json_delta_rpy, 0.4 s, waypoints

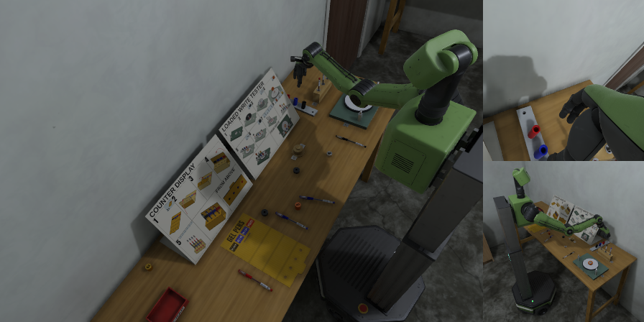R 705 -299 151, 0 26 -96, 70 -69 -19, 59, tips 15 10 125, 24 84 125, 6 84 125, -10 40 66. Base. Camera -83 753 1294, 47 -37 -80, -73 -68 -11

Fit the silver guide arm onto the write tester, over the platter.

{"arm": {"position": {"x": 0.0, "y": -0.3, "z": -54.8}, "rotation": {"roll": 0.1, "pitch": 0.0, "yaw": 0.0}, "thumb": {"thumb_x": 0.1, "thumb_y": -0.3, "thumb_z": -0.3}, "index": {"index_x": 0.0, "index_y": 0.5, "index_z": 0.0}, "middle": {"middle_x": 0.1, "middle_y": 0.1, "middle_z": 0.0}, "ring": {"ring_x": 0.0, "ring_y": 0.0, "ring_z": 0.1}}}
